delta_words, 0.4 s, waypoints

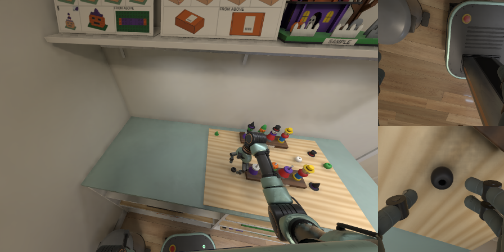R 277 705 358, -18 98 -10, 44 -1 -90, 53, tips 0 -36 145, 12 35 147, -12 35 147. L -253 808 -22, 0 100 0, 100 0 4, 126, tips 0 75 145, 12 -74 147, -12 -74 147. Base. Camera 1569, 0 71 70, 100 0 0

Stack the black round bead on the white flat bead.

R right 1 down 4 near 1 tipaway 0 close 4t500504500i500496500m500496500 L right 0 tipaway 0 B500500500
